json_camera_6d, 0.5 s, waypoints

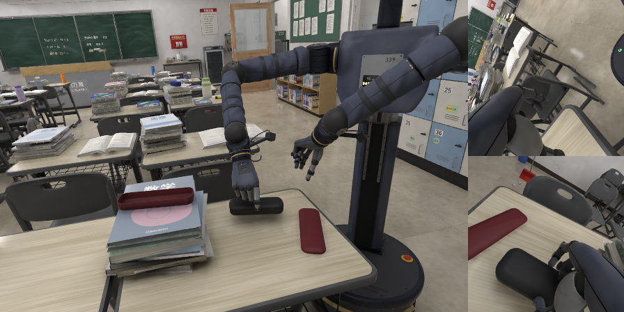R 67 143 849, 21 90 39, 5 39 -92, 35, tips 16 13 112, 16 80 111, 6 45 63, -10 43 56, -22 42 51. L 229 48 926, -26 91 33, 11 37 -92, 73, tips 15 -2 125, 24 -91 126, 6 -91 125, -10 -40 66, -22 -39 59. Camera 1267, -7 -92 -38
{"right": {"position": [0.067, 0.143, 0.849], "rotation": [0.977, -0.211, -0.039, 0.046, 0.387, -0.921], "gripper": 0.035, "thumb": [0.016, 0.013, 0.112], "index": [0.016, 0.080, 0.111], "middle": [0.006, 0.045, 0.063], "ring": [-0.010, 0.043, 0.056], "little": [-0.022, 0.042, 0.051]}, "left": {"position": [0.229, 0.048, 0.926], "rotation": [0.960, 0.205, 0.193, 0.107, 0.368, -0.924], "gripper": 0.073, "thumb": [0.015, -0.002, 0.125], "index": [0.024, -0.091, 0.126], "middle": [0.006, -0.091, 0.125], "ring": [-0.010, -0.040, 0.066], "little": [-0.022, -0.039, 0.059]}}

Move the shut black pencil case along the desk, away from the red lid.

{"right": {"position": [0.054, 0.180, 0.834], "rotation": [0.979, -0.197, -0.059, 0.021, 0.381, -0.924], "gripper": 0.021, "thumb": [0.016, 0.015, 0.112], "index": [0.016, 0.078, 0.111], "middle": [0.006, 0.045, 0.063], "ring": [-0.010, 0.043, 0.056], "little": [-0.021, 0.042, 0.051]}, "left": {"position": [0.229, 0.048, 0.926], "rotation": [0.958, 0.212, 0.196, 0.107, 0.370, -0.923], "gripper": 0.074, "thumb": [0.014, -0.001, 0.125], "index": [0.024, -0.091, 0.126], "middle": [0.006, -0.091, 0.125], "ring": [-0.010, -0.040, 0.066], "little": [-0.021, -0.039, 0.059]}}
